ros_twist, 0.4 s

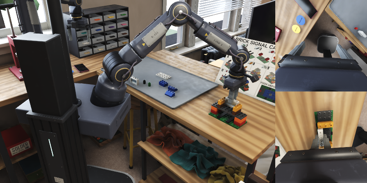R 218 -701 97, 0 -1 -100, -82 57 -1, 14. L 433 186 269, 0 0 -100, 0 -100 0, 110. Base. Camera -863 -586 700, 84 27 -48, 29 -96 -3

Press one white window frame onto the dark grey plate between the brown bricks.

right_twist: {linear: {x: 0.000, y: -0.001, z: -0.011}, angular: {x: -0.02, y: -0.02, z: 0.00}}
right_gripper: {position: 0.000}
left_twist: {linear: {x: 0.000, y: 0.000, z: 0.000}, angular: {x: 0.00, y: 0.00, z: 0.00}}
left_gripper: {position: 0.110}
cmd_vel: {linear: {x: 0.000, y: 0.000}, angular: {z: 0.000}}
